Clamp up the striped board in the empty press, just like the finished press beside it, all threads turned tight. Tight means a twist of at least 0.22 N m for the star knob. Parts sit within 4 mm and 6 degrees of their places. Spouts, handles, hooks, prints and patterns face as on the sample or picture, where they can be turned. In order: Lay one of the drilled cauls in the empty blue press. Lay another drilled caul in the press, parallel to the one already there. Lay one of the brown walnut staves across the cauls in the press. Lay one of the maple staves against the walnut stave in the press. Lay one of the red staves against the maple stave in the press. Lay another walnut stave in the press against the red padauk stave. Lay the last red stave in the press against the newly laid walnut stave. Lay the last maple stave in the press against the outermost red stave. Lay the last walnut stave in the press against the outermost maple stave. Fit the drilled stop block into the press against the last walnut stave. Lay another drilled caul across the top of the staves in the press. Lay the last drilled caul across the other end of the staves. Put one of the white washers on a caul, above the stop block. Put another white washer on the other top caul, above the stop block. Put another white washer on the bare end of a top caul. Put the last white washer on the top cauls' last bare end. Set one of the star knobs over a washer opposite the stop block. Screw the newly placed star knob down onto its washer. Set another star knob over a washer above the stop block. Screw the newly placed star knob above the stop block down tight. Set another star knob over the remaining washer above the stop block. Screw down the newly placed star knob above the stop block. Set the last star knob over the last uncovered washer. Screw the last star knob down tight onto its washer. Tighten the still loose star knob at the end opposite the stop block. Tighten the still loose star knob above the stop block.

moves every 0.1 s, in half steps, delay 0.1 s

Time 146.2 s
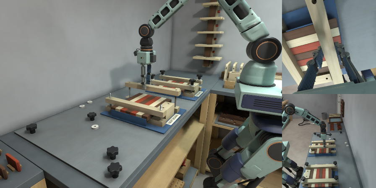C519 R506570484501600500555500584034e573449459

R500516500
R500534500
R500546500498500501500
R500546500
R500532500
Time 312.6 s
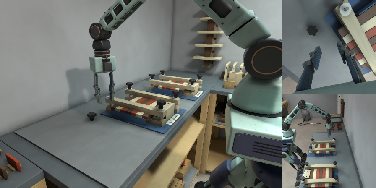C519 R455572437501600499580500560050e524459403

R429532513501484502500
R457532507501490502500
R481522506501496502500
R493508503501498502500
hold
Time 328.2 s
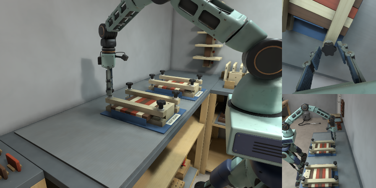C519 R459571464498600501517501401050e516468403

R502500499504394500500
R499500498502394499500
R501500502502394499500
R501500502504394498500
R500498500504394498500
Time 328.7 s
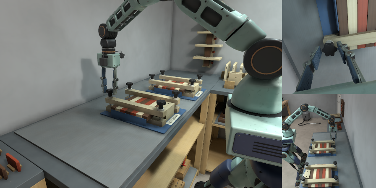C519 R459571464498600501596503471050e522466410

R499498498502394499500
R500500500502392499500e521498530
R501500502504394498500
R500500500504396498500
R499500498502394499500
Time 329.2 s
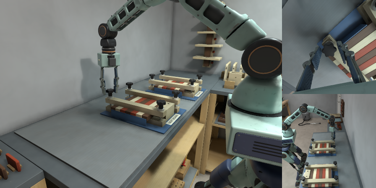C519 R459570464498600501575501566050e526465416

R500500500502394499500
R501500502502394499500
R500500500504394498500
R500500500504394500500
R500502500502394499500
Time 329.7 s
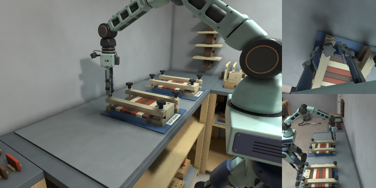C519 R459570464497600501483498598050e531466422

R500502500502396499500
R500500500504394498500
R502500499504392498500
R500500500504396498500
R500500500502394499500
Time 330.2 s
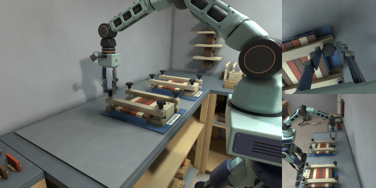C519 R459571464498600501408497538050e535468428

R500500500502394499500
R501500502504396498500
R500500500504394498500
R499500498502394499500
R500500500502402499500e517516525
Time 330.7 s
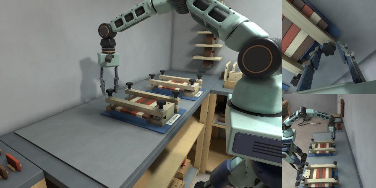C519 R459571464498600501419499442050e538471433

R500500500503440501500
R500502500500478500500
hold
hold
R500500500500504500460
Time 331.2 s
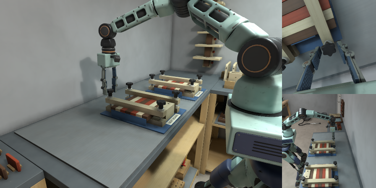C519 R459571464498600501438499422050e539473436

R500500500500510500460
R500500500500524500460
R500500500498544501460
R500500500498572501490
R500500500498596501490
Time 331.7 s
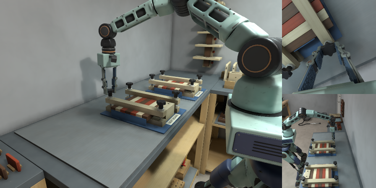C519 R459571464498600501414499448035e538472433

R499500498497604503490
R499500498497606503500
R499500498497606503500
R497500499496606502500
R497500499496606502500
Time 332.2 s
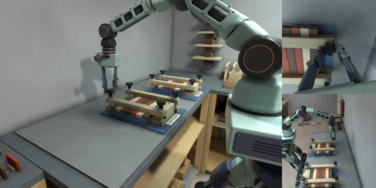C519 R459571464498600501406497535035e535469429

R497500499498606501500
R497500499496606502500
R497500499496606502500
R496500500496608502500
R496500500494606502500
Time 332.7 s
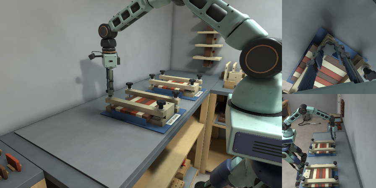C519 R459571464498600502490498600035e530465421

R496500502495606504500
R496500502495606504500
R496500502495606504500
R496500502493606505500
R496500502496606506500
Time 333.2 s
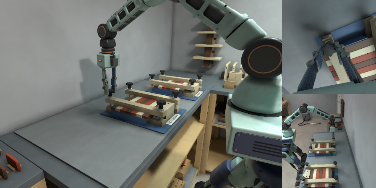C519 R459571463499600501579500561035e525465415

R496500502496606506500
R497500503496608506500
R497500503498606505500e495498487
R499500503498606505500
R499500503498606505500
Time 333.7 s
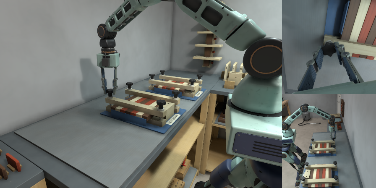C519 R459571463499600501597501475035e522466411

R499500503498608505500
R499500503497608503500
R499500503497606503500
R500500500497606503500
R500500500497604503500
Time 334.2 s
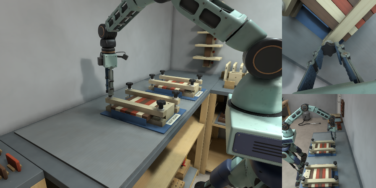C519 R459571464498600501530502405035e518467405

R500500500497606503500
R500500500497608503500
R500500500494600502500
R500500500496560502500
R500500500497522503500
